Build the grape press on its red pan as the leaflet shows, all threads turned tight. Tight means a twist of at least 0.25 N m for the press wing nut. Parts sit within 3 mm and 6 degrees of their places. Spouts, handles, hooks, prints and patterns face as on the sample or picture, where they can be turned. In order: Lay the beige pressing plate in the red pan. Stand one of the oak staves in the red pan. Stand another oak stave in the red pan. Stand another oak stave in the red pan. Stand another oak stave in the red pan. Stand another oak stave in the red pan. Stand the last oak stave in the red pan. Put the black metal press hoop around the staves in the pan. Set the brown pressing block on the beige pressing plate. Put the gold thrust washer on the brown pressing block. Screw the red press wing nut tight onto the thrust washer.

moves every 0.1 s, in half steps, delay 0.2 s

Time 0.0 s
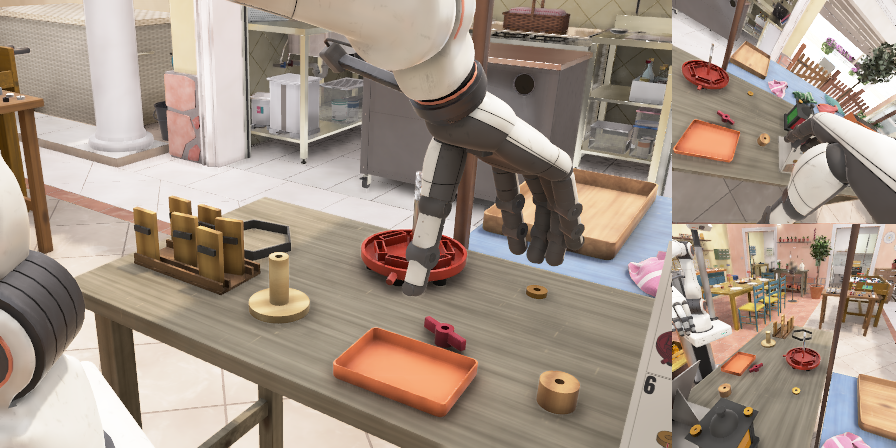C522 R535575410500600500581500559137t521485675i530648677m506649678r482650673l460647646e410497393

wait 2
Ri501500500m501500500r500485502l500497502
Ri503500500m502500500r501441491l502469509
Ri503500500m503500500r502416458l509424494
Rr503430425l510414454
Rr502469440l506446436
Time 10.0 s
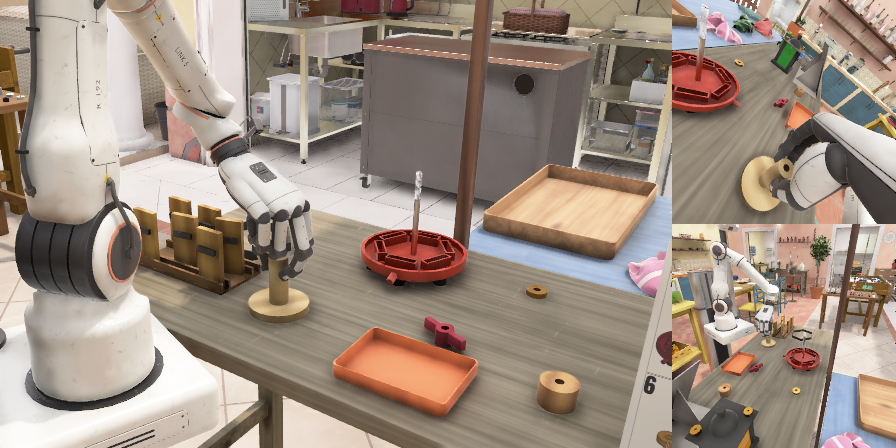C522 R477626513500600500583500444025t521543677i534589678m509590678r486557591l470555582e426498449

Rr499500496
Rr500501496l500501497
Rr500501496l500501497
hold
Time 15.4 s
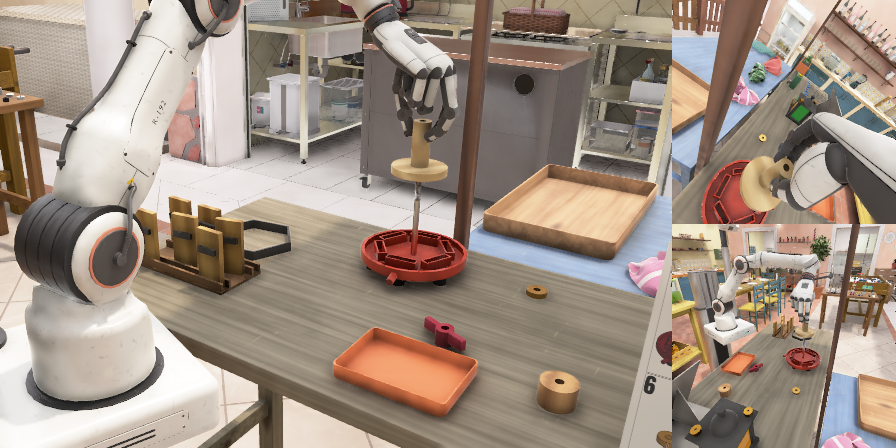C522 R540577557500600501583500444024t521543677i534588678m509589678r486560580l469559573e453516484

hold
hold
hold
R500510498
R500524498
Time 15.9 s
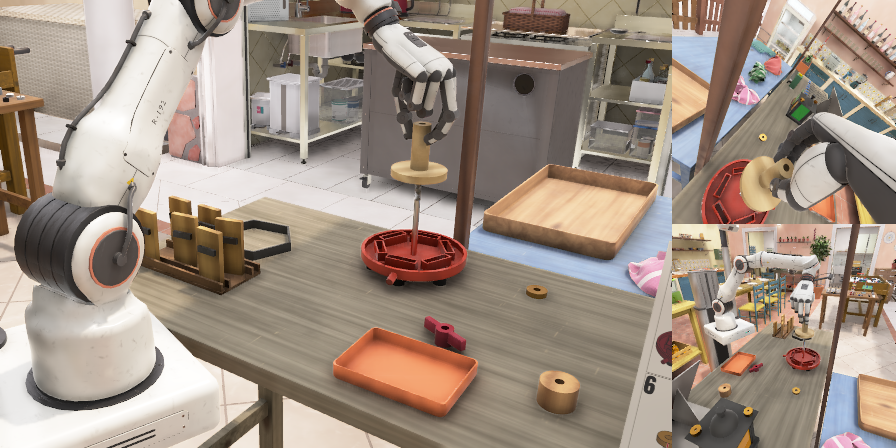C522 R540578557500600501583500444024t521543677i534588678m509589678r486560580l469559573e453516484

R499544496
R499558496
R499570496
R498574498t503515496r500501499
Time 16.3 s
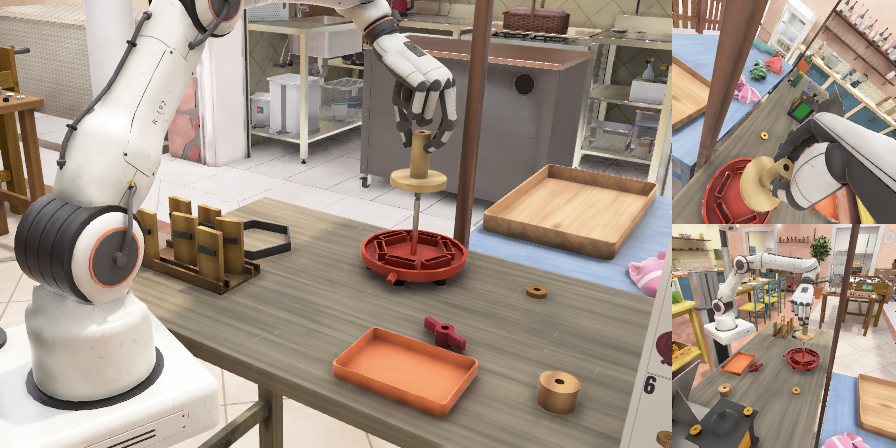C522 R540583557500600501583500444024t521543677i534588678m509589678r486560580l469559573e453516484

R498576498
R499574496
R499572496
R499570496
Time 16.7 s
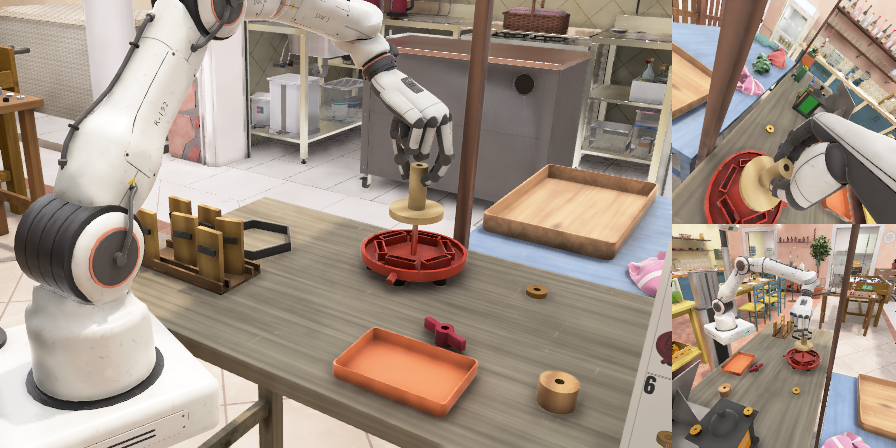C522 R540600557500600501583500444024t522543677i534588678m509589678r486560579l469559573e454517486

R498554498
R498540498
R499524496
R501514496
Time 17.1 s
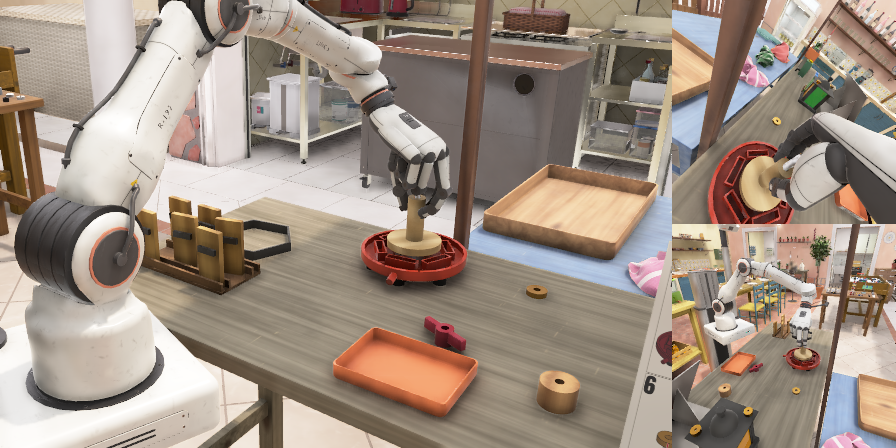C522 R539615557500600501583500444024t523543677i534588678m509589678r486561579l469559573e455520488

hold
R498500498
hold
Rt500515496m499493498
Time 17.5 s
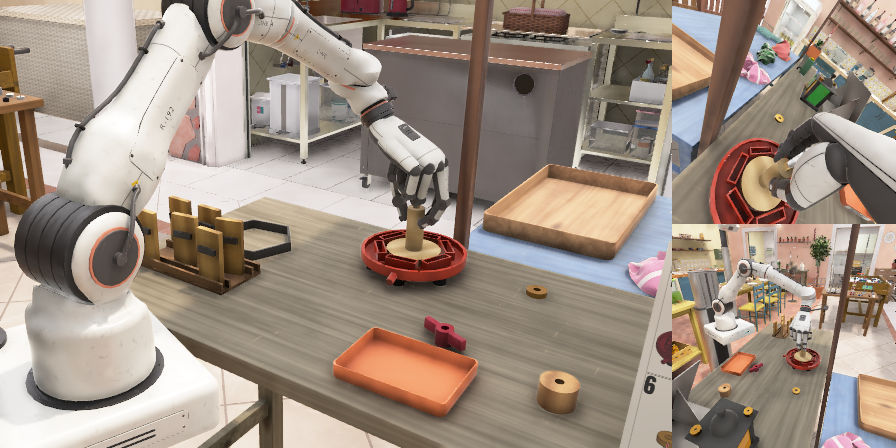C522 R539619557501600501583500444024t523543677i534588678m509589678r486561579l469559573e456521489

Rt500511497i499494498m499495498
Rt500504499i500498499m500498499
Rt500499500i500501500m501500500
Rt500499500i500501500m501501500
Rt500498500i500502500m500502500
Rt500498500i500502500m500503500
Rt500494500i499507500m500506500r500499502l500499502
Rt499494500i499508500m500507500r500496504l500500504
Ri499506500r500498508l501497507
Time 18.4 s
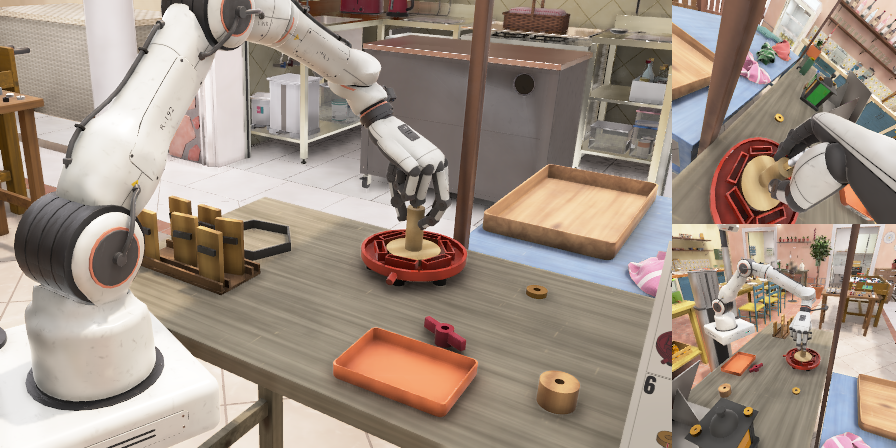C522 R539619557500600501583500444030t523541677i535591678m509592678r486561579l469559573e456521489

Ri500502500r500499506l501499504
Rr500500504l501498506
Rr500500503l501498504
Rr500500503l501498504
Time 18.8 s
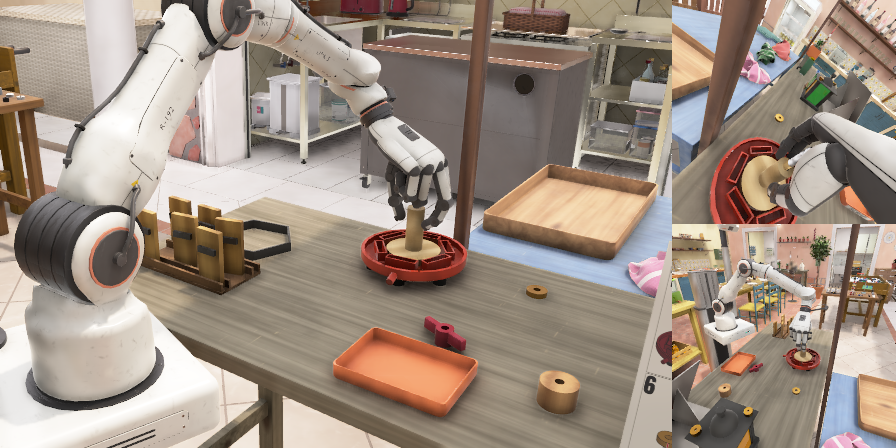C522 R539619557500600501583500444043t522535677i534599678m509598678r486558587l469557579e456521489

Rr500500503l500500502
Rr500500503l500500502
R501496496r500500503
R501486496
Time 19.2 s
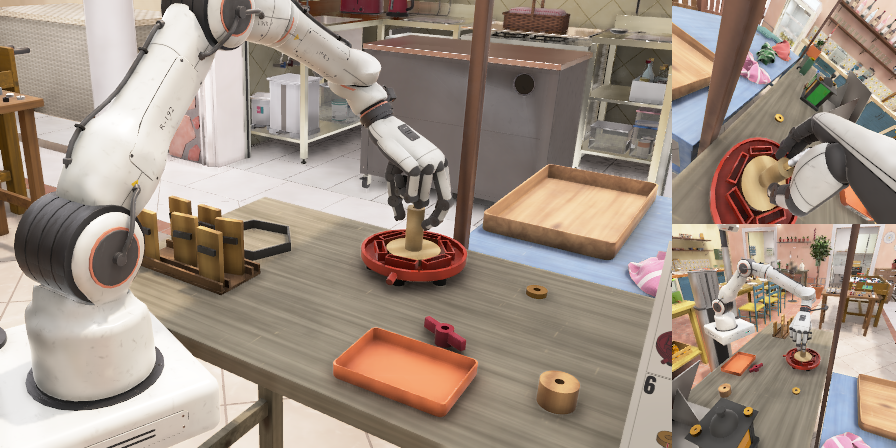C522 R539619557501600501583500444043t522535677i534599678m509598678r486557591l469555584e456521489

R500472498
R500448498
R498426498
R500408498
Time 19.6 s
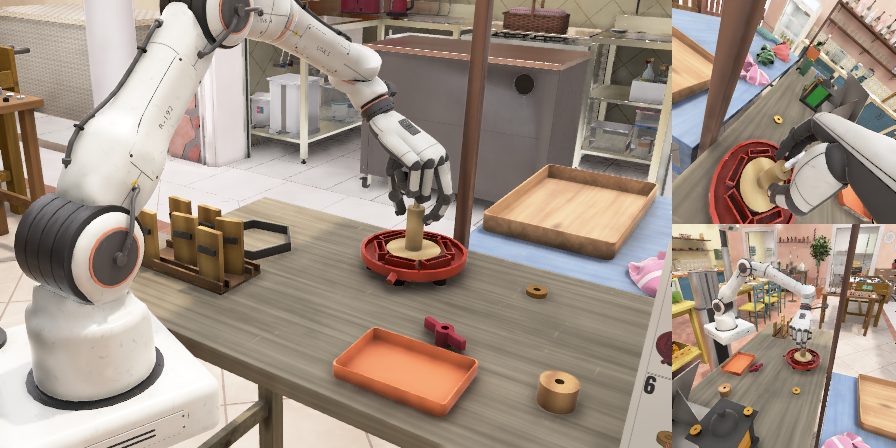C522 R540615557501600501583500444043t522535677i534599678m509598678r486557593l469555585e456520488

R498398498
R489398494500504500500
R473410489500512500500t499503500i500496500m500497500
R440448481500528500500t499505500i500494500m500495500
